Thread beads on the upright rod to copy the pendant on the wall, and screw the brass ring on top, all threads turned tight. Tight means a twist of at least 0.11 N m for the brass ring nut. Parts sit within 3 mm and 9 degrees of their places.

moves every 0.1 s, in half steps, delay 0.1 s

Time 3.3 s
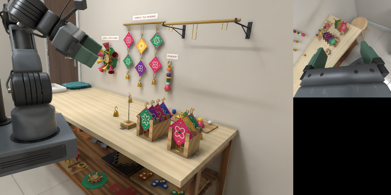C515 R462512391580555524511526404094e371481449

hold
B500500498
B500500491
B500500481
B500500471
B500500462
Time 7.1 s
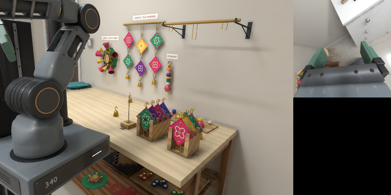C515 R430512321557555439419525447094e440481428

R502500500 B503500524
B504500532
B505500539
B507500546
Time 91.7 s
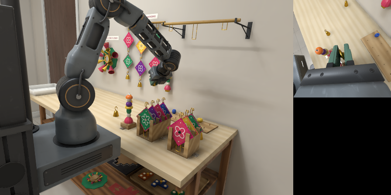C515 R504546486466562571590500543015e457466415

R399528462500494500500
R420532469
R443528478
R470518489
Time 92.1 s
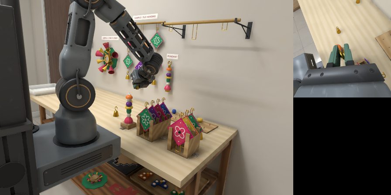C515 R487551479465561570589499545015e448464411

hold
hold
R500500500
hold
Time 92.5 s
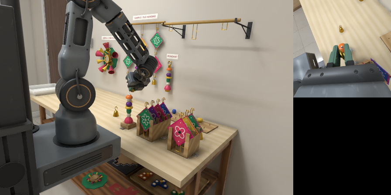C515 R483553478464562570589500546015e447464410

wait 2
R489500515
R479502530
R477504533
R485506522
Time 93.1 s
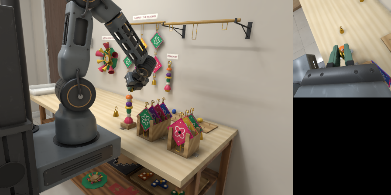C515 R480553482464562570589500546015e447464411

R493510512
R497512505
R500514500
R500512500
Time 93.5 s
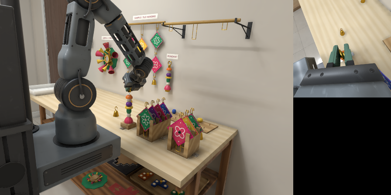C515 R479555484464562570589500546015e448464412

hold
R500502500
hold
hold
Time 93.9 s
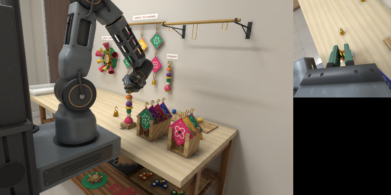C515 R479557484464562570589500546015e449465413

R500500500500500500532
hold
hold
hold
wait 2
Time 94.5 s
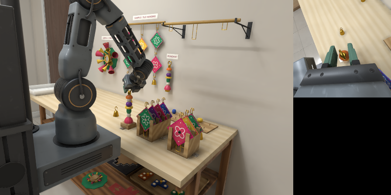C515 R479557484464562570589500546040e449465413

hold
hold
R500500498493496498500
R499502496481490490500
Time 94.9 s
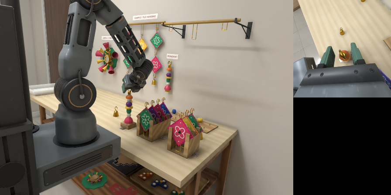C515 R479557484464563569589500547047e449464413

R499502496468482481500
R499502494456476472500
R500500494450472465500
R504500493451472463500
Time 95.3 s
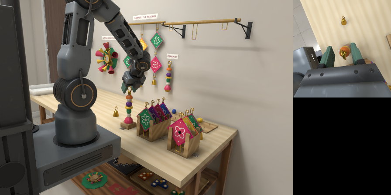C515 R478557483468585541580500560047e446464412

R506498492455474460500
R506498492456474458500
R506496492463476460500
R507498494471480468500
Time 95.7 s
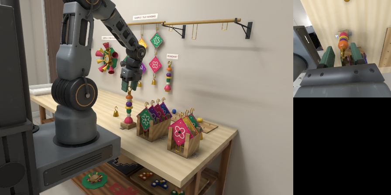C515 R479557482488599512568500573047e445464414

R505498495480488478484
R501500498491494490500
hold
hold
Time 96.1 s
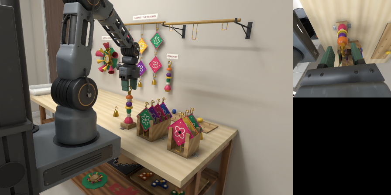C515 R480556481500600500562500579047e444464415

hold
hold
hold
hold
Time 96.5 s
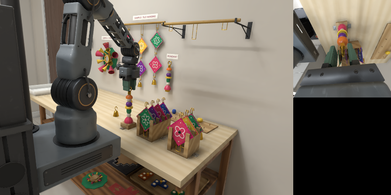C515 R480556481500600500562500579031e444464415

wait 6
R500500502500504500469
R501500504500508500500
R501500504500510500500
R500500502500510500500
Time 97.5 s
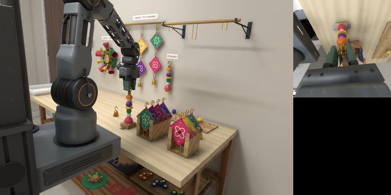C515 R480556482500600500565500576017e445464416

R500500500500510500500
R500500500500516500500
R500500500500554500500
R500502500500598502500
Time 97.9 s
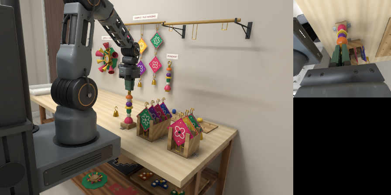C515 R480556482500600500579500562005e445464416

R500502500500620502500
R500502500500620502500
R500502500500594500500
R500502500500562500500
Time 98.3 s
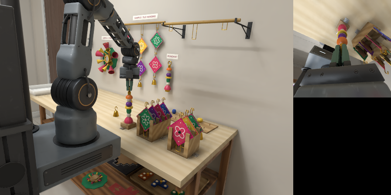C515 R480556482500600500600500493005e445464416

R498502500500530500500
R500502500500512500500
hold
hold
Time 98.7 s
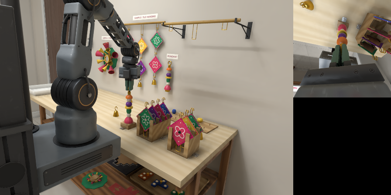C515 R480556482500600500596500473005e445464416

R500502500500496502533
R500502500500492502500
R498502500500492500500
R498500500500484500500
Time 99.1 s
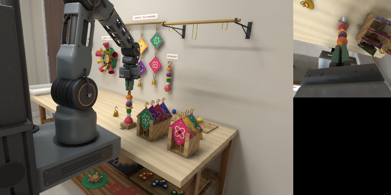C515 R480556482500600500597500476005e445464416

R500500500500444500500
R502500500500402500500
R500500500500382498500
R500500500500378498500
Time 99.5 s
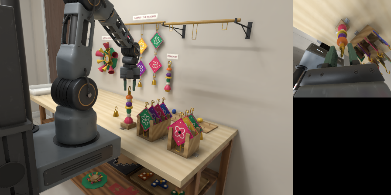C515 R480556482500600500594500533038e445464416

R500500500500376500500
R500500500500376500500
R500500500500378500500
R500500498500376500500
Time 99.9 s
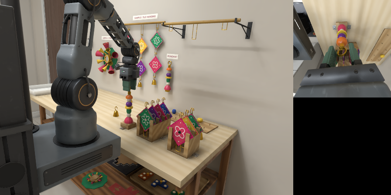C515 R480556482500600500534500594038e445464416

R500500500500376500500
R500500500501376498500
R500500500501376498500
R500500500500378498500
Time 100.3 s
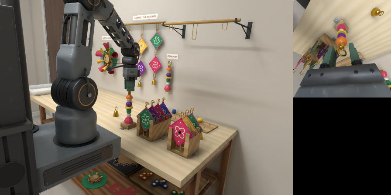C515 R480557482500600500448500585038e445464416

R500500500500378498500
R500500500500378500500
R500500500500376500500
R502500500500376498500
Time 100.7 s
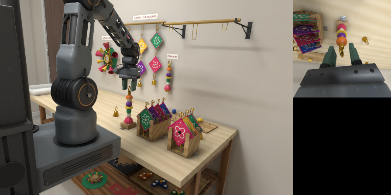C515 R480556482500600500401499514038e445464416

R500500500500376498500
R500500500500378498500
R500500500500378498500
R500500500500376498500
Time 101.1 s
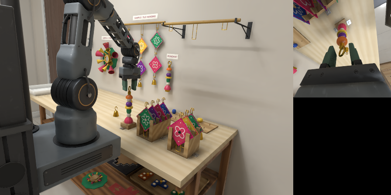C515 R480557482500600500427500432038e445464416

R500500500500376500500
R500500500500376500500
R500500500500376498500
R500500500500376498463
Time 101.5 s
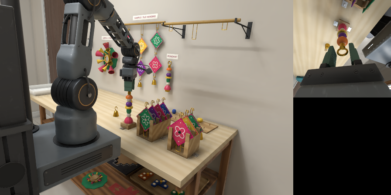C515 R480557482500600500507500400038e445464416

R500500500500378500500
R500500500500386500500
R500500500502428500500
R500500500500476500500
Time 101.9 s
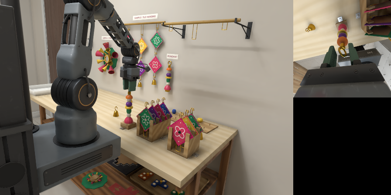C515 R480557482500600500573500432026e445464416

R502500500500502500500
R500500500500516500500
R500500500500556500500
R500500500500598502500
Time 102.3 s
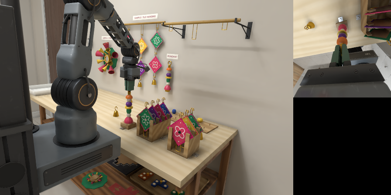C515 R480557482500600500567500426005e445464416

R500500500500620502500
R498500500500624502500
R498500500500624502500
R498500500501626504500
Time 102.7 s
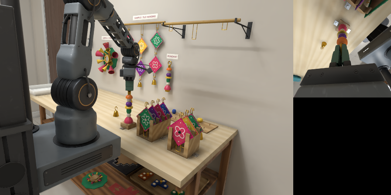C515 R480557482501600499479500402005e445464416

R498500500503626503500
R499500502502626501500
R500500502502624501500
R500500502503624503500
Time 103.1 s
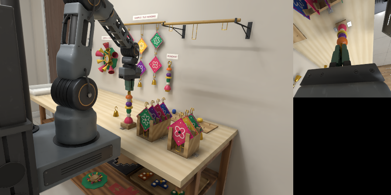C515 R480557482501600499410500456005e445464416

R500500500502624501500
R498500500502626501500
R500500500502626501500
R500500502502626501500
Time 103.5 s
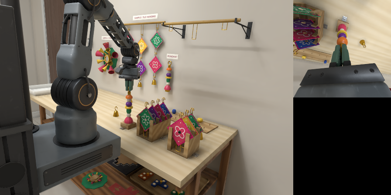C515 R480557481500600499410500543005e445464416

R500500502502624501500
R500500502500624502500
R500500500502624501500
R500500500502624501500
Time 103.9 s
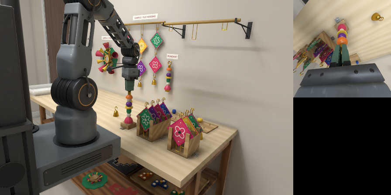C515 R480557482500600500478501597005e445464416

R498500500500624502500
R499500502500626502500
R498500500500626502500
R500500500502626501500
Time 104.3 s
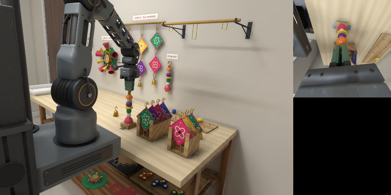C515 R480557482501600499562500578005e445464416

R500500500502624501500
R500500500502622501500
R499500502502616501500
R500500502502602501500
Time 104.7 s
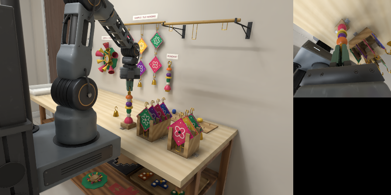C515 R480557482500600499600500502005e445464416

R500500502502562501500
R500500500502524501500
R498500500502504500500
hold
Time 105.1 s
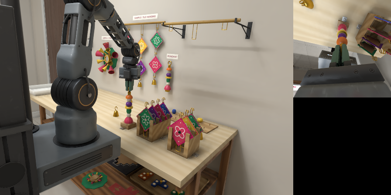C515 R480557482500600499597500474005e445464416

hold
R500500502502496500533
R500500502502494500500
R500500502502492501500
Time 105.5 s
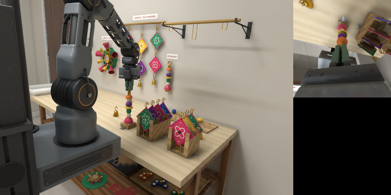C515 R480557482500600499597499477005e445464416

R500500500502486501500
R500500500500446500500
R500498500500404498500
R500500500500382498500
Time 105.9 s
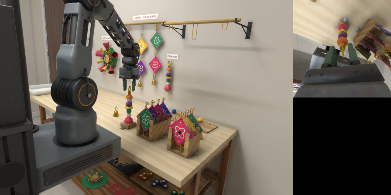C515 R480557482500600500599500514038e445464416

R500500498500378500500
R500500500500376500500
R502500500500376500500
R502500500502376500500
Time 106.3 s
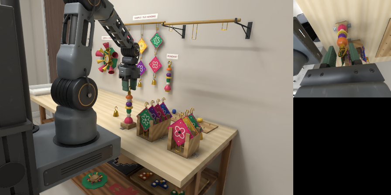C515 R480557482500600500552500585038e445464416

R500500500500376500500
R500500500500376498500
R500500500500376498500
R500500500500378500500
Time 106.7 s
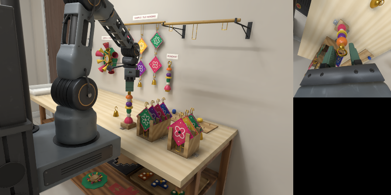C515 R480557482500600500477500597038e445464416

R500500500500378500500
R500500500500376498500
R500500500501376498500
R500500500500378500500
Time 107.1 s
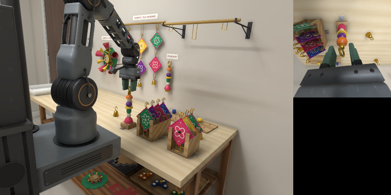C515 R480557482500600500406500533038e445464416

R500500500500378500500
R500498500500376498500
R500498500500376498500
R500500500500376498500
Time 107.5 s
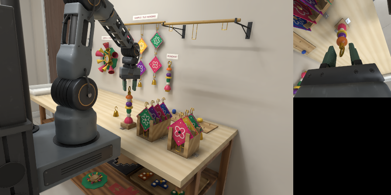C515 R480557482500600500415500448038e445464416

R500502500500378500500
R500500500500378500500
R500500500500376498500
R500500500501376498500
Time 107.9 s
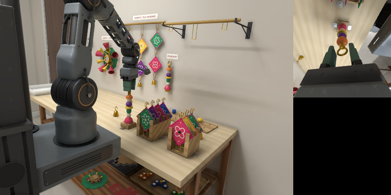C515 R480557482500600500475500403038e445464416

R500500500500376500462
R502500500500378500500
R500500500500386500500
R500500498500430500500
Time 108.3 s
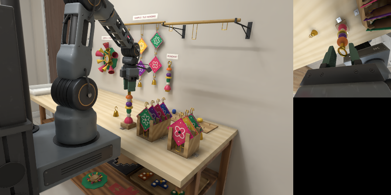C515 R480557482500600500567500426038e445464416

hold
R500500500500502500500
R500500500500516500500
R500500500500554500500
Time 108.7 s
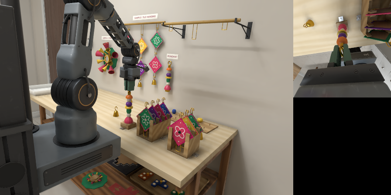C515 R480557482500600500573500432007e445464416

R500500500500596500500
R500500502500620500500
R500500502500624502500
R500500500502626501500
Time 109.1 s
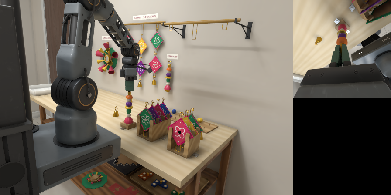C515 R480557482500600499502499400005e445465416

R500500500502626501500
R498500500500626502500
R499500502500624502500
R499500502502624501500
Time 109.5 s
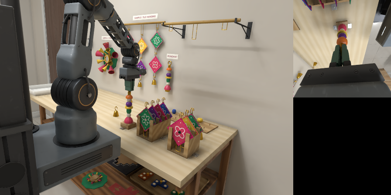C515 R480557482501600499423500436005e445464416

R500500500502626501500
R500500500502626501500
R500500500502624501500
R500500502502624501500
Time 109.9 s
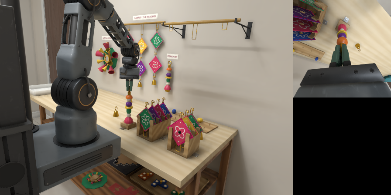C515 R480557481500600499402501521005e445464416

R500500502502624501500
R500500502502624501500
R500500500502624501500
R500500500502626501500
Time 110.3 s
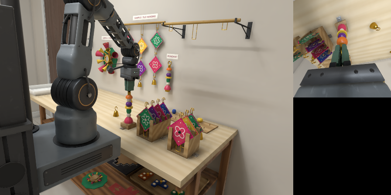C515 R480557482500600499445501584005e445464416

R500500500500626502500
R499500502500624502500
R499500502500624502500
R498500500502624501500
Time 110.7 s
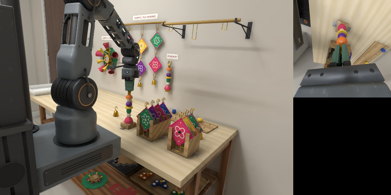C515 R480557482501600499542501591005e445465416

R500500500502626501500
R500500500502626501500
R500500502502624501500
R499500502502618501500
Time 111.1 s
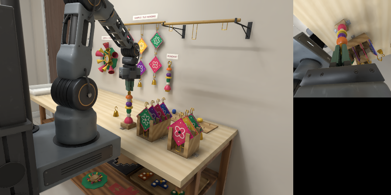C515 R480557482500600499597500524005e445465416

R499502502502604501500
R500502500502564501500
R500500500502524501500
R500500500502504500500
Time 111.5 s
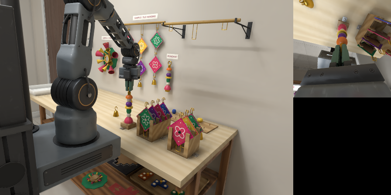C515 R480557482500600499597500475005e445464416

hold
hold
R500500502502498500533
R500500502502494500500
R500500502502492500500
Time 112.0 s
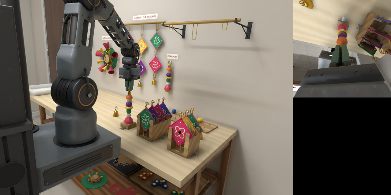C515 R480557482500600499597500476005e445464416

R500500502502486500500
R500500500500446500500
R500500498500404500500
R500500500500382500500
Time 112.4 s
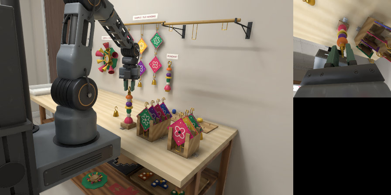C515 R480557482500600500600500493027e445464416

R500500500500378500500
R500500500500376500500
R500500500500376500500
R500500500501376498500
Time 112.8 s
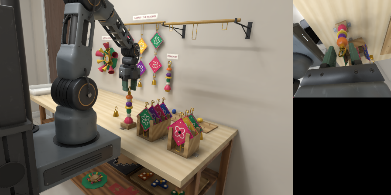C515 R480557482500600500562500579038e445464416

R500500500501376498500
R500500500500378498500
R500500500500378500500
R500500500500376500500
